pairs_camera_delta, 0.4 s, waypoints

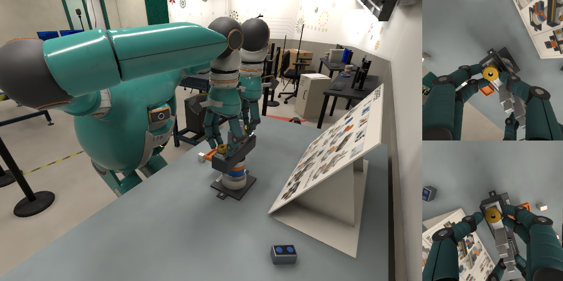R 29 12 509, 2 87 50, -60 -39 70, 31, tips 0 -24 145, 12 24 147, -12 24 147. L 102 -39 598, 2 87 49, 25 47 -84, 19, tips 0 19 144, 12 -24 147, -12 -12 145. Base. Camera 433, -2 -87 -50

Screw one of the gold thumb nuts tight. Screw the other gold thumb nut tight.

R: position x=+1 y=+0 z=+1 rotation rx=+0.0 ry=+0.0 rz=+0.1 grip=-1 thumb thumb_x=+0 thumb_y=+0 thumb_z=+0 index index_x=+0 index_y=+0 index_z=+0 middle middle_x=+0 middle_y=+0 middle_z=+0 | L: position x=+9 y=-2 z=+2 rotation rx=+0.1 ry=-1.2 rz=-1.1 grip=+15 thumb thumb_x=+0 thumb_y=+6 thumb_z=+1 index index_x=+0 index_y=-1 index_z=-1 middle middle_x=+0 middle_y=-15 middle_z=+2 | base forward=+0 left=+0 turn_left=+0.0
